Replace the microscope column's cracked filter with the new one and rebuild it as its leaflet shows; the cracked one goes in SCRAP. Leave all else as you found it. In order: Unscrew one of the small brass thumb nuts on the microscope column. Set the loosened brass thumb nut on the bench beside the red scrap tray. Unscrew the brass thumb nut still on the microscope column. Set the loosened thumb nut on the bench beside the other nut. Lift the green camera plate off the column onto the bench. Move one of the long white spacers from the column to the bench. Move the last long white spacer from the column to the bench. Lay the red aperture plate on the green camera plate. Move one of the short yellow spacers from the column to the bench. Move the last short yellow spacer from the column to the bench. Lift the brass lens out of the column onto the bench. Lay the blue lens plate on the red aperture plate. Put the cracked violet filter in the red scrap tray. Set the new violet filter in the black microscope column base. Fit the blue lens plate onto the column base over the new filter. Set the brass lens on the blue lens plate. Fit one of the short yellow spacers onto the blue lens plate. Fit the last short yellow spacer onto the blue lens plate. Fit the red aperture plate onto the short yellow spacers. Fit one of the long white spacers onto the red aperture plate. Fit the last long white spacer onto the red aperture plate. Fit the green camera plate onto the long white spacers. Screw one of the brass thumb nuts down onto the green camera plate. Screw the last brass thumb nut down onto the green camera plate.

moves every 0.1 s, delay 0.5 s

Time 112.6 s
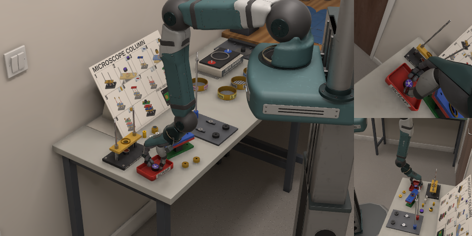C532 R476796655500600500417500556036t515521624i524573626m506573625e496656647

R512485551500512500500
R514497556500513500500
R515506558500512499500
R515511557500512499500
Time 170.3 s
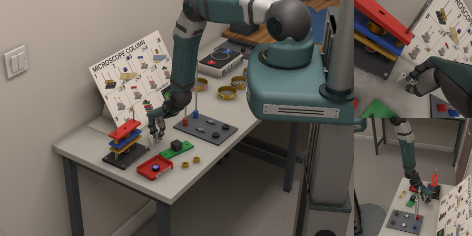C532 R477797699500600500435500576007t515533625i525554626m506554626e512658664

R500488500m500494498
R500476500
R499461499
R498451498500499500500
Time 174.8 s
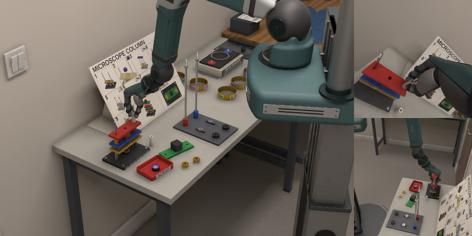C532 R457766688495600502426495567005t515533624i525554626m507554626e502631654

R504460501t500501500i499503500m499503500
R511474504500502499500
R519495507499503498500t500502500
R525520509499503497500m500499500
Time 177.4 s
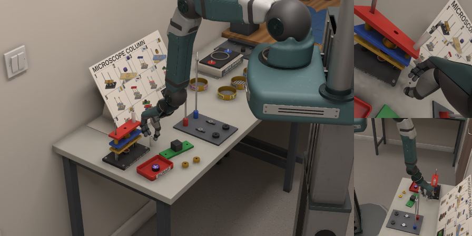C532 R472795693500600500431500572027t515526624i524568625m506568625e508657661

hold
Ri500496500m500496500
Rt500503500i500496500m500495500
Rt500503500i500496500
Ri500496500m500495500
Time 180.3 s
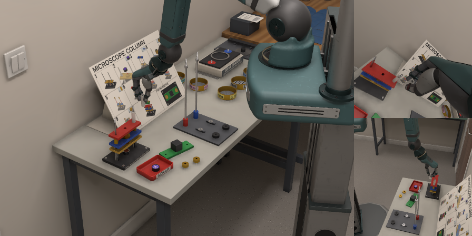C532 R463746686499600501425499566004t515535624i524555626m506554625e508609651

R479523480500495500500
R488527489500497500500
R495522495
R499512498
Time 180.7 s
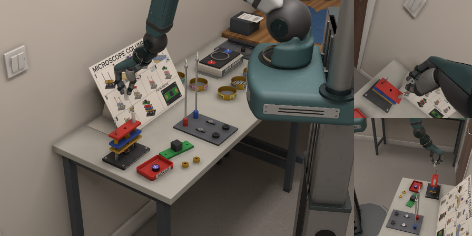C532 R449737673499600501416498555004t515535624i524555626m506554625e504603641

hold
hold
hold
R499502501
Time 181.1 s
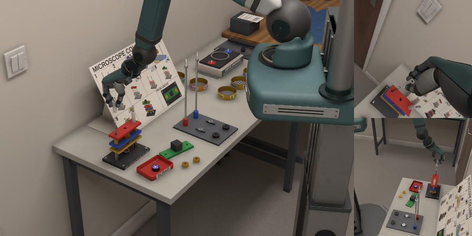C532 R443746667499600501414498550004t515535624i524555626m506554625e498612639

R499504501
R499505501
R499505500
R500505500500501501500
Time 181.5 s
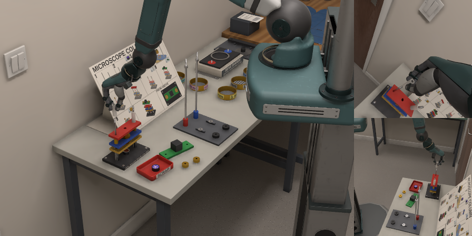C532 R443747667498600501414498550004t515535624i524555626m506554625e498613640

R501506500500502502500
R502511500500502502500
R501518500500502502500
R500527500
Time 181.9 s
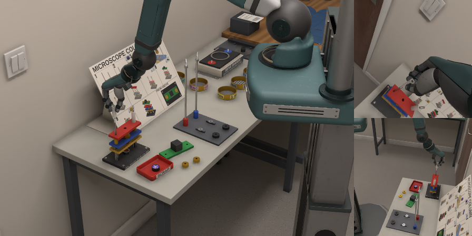C532 R442749667498600501414498550004t515535624i524555626m506554625e497615640

R500534500
R501531500
R501522500
R500510500
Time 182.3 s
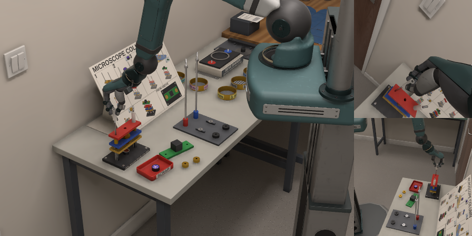C532 R443754667496600501415496552004t515535624i524555626m506554625e496619641

R500503500
hold
hold
R500499500t500507498i499495498m500498499
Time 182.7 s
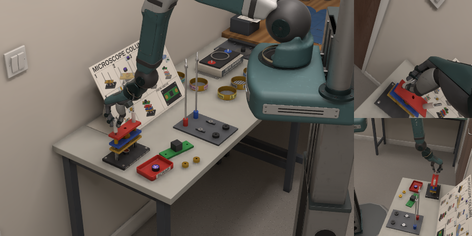C532 R443766667495600501415496553004t515535624i524555626m506554625e494630642

Rt500502500i500498500m500499500
R500498500t500499500i500501500m500501500
R500496500t500497500i500504500m500503500
R500486500t500495500i500505500m500505500
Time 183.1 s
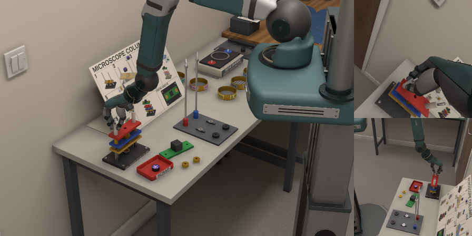C532 R443766667495600501415496553004t515535624i524555626m506554625e494631642

R500474500t500483499i501519499m500520499
R502460501t500485500i499519500m500520500
R507453502500501500500i499514499m500515500
R519463506500503500500i499505500
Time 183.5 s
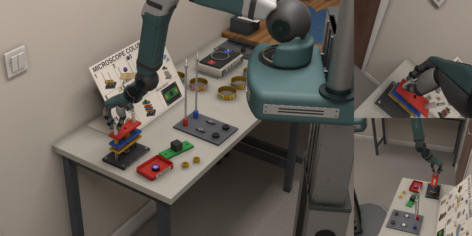C532 R443766667495600501415496553008t515533624i524557626m506555625e494630642

R533483510499505499500
R543505515499507498500
R547519517499508498500
R549528517500509499500
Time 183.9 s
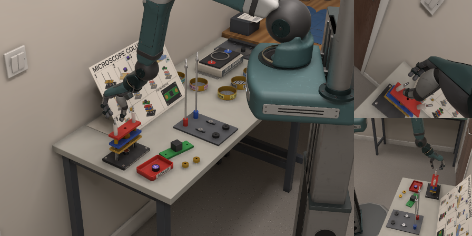C532 R444751668495600501415495553042t515518624i524576625m506575625e497616641

R549530517500509499500
R548531517500510499500
R547533517499510498500
R545536516499509498500
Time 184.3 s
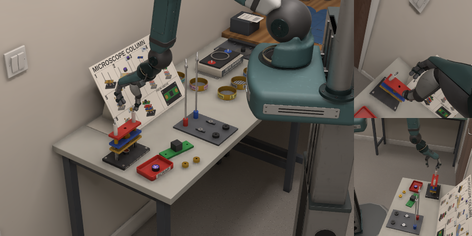C532 R462752674497600501422497562045t515517624i524577625m506576625e502613646

R541540515500509499500
R534545512500508499500
R526549509500506499500
R516543506
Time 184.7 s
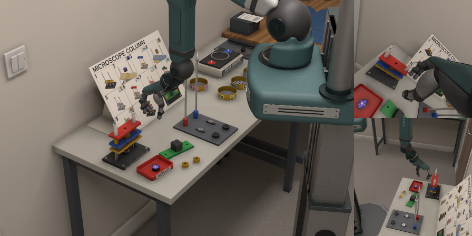C532 R479763679498600500430499571045t515517624i524577625m506576625e507623657

R508533503
R503518501
hold
R500500501
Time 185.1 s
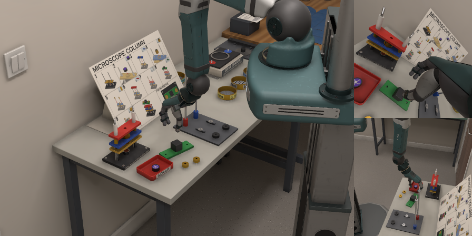C532 R493781683500600499438500578045t515517624i524577625m506576625e512640666

hold
hold
hold
R500506500
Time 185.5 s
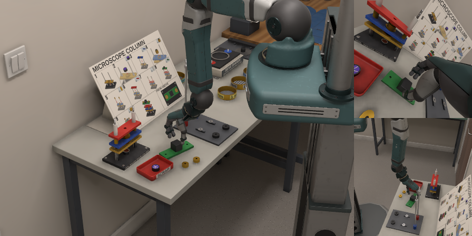C532 R495790684500600500438500579045t515517624i524577625m506576625e514649667

R500512500
R500516500
R500514501501499500500
R500509500
R500503500
R500500500
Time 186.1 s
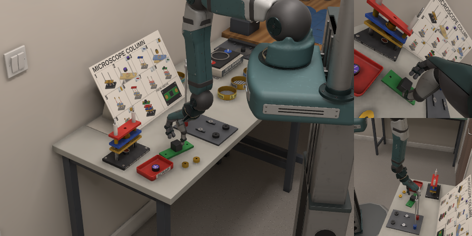C532 R495793684500600500438500579045t515517624i524577625m506576625e514652666

hold
Rt501505500i500495500m500495500
hold
Rt500505500i500495500m500495500
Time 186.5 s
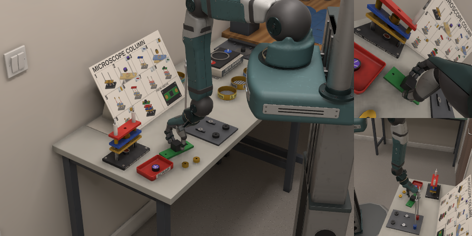C532 R495797685500600501438499578045t515517624i524577625m506576625e514656666

Rt500504500i500495500m500495500
Rt500504500i500495500m500495500
Ri500495500m500495500
Rt500501500i500497500m500501500
Rt500506499i499497499m500498499
Rt501514497i499494498m500494498
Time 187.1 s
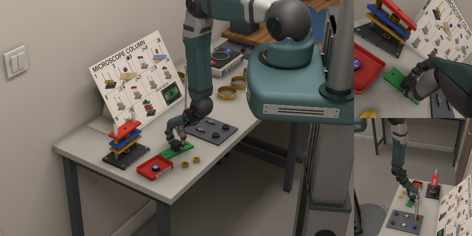C532 R495797685500600501438499578035t515522624i524571625m506571625e514656666

Rt502520495i499491498m500491497
R500498500i499491498
R500488500t502519495i499490498m500491497
R499475500
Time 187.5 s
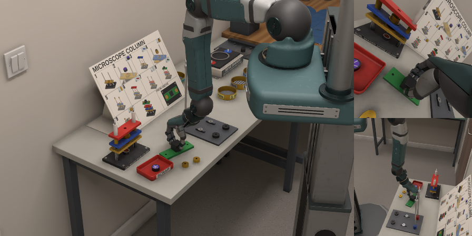C532 R495796685500600501438499578030t515523624i524568626m506569625e514656666

R495460500500499500500i499490497
R490450498500498500500
R483446497500496500500
R477447496500495500500
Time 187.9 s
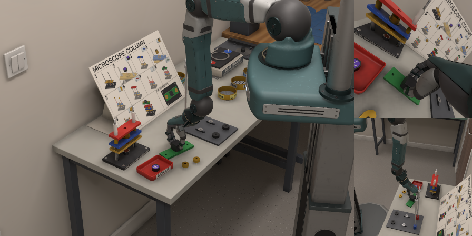C532 R495794685500600501438499578027t515525624i524567626m507567625e514654666

R470450495500494500500
R465455494499493500500
R460459493500492500500
R456463492500492501500
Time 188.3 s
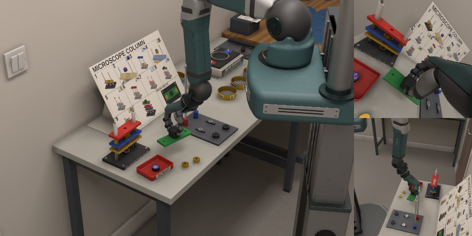C532 R491776684500600501436499576027t515525624i524567625m507567625e512636665

R453467491500492501500
R451471491500492501500
R451477491500492501500
R456486492500493501500
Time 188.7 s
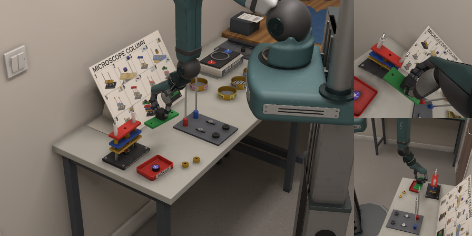C532 R478757682500600501428499570027t515525624i524567625m507567625e509617657

R470500494
R485511497
R495511498500499500500
R499505499
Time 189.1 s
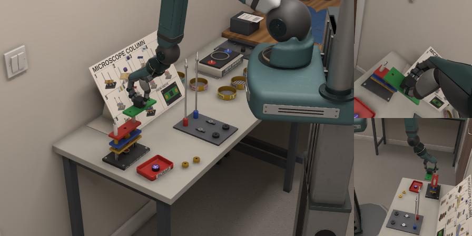C532 R458746679499600501421498561027t515525624i524567625m507567625e505609647

hold
hold
R500499500
hold
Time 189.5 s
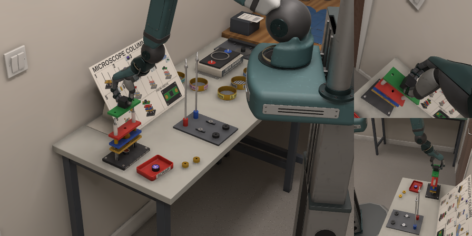C532 R450748678498600501418498558027t515525624i524567625m507567625e502613646

hold
R500500500499501501500
R501502501499502501500t503520494m499491497
R501503501
R500504501
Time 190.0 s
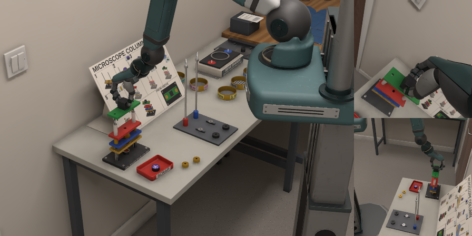C532 R450748678498600501418498558027t515525624i524567625m507567625e501613646

R500503500
R500503500
R500503500
R500504500
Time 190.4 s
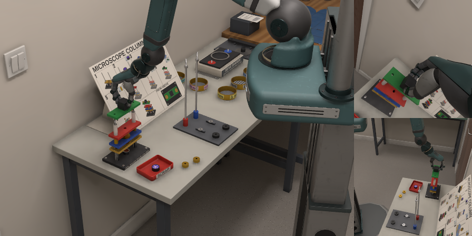C532 R450749678498600500419498559027t516525624i524567625m507567625e501614646

hold
hold
hold
R500504500500499500500
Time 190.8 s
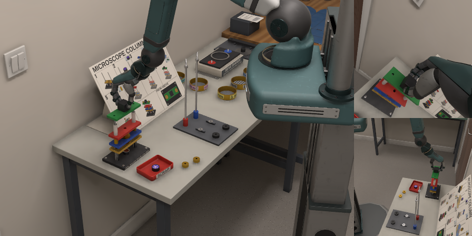C532 R450750678498600500419498559027t516526624i524567625m506567625e501615646

R500509500501499499500
R500512500501499499500
R501511500
hold
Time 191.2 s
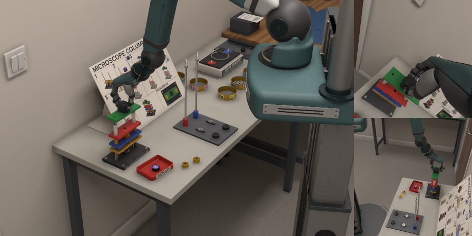C532 R450751678498600501419498559027t516526624i524567625m506567625e501616646

hold
hold
R500500500500499500500t501510498i499495499m500495499
R500499500t501500500i500499500m500499500
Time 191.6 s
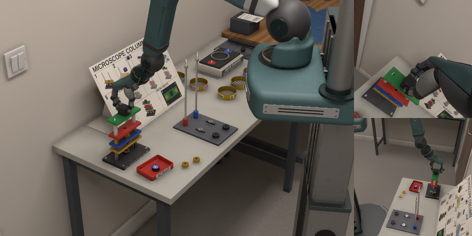C532 R450756678498600501419498558027t516526624i524567625m506567625e500620647

R500498500500500500500t500498500i500502500m500502500
R500495500t500496500i500504500m500504500
R501486500i500504500m500504500
R502476499
R508470497i500502500m500502500
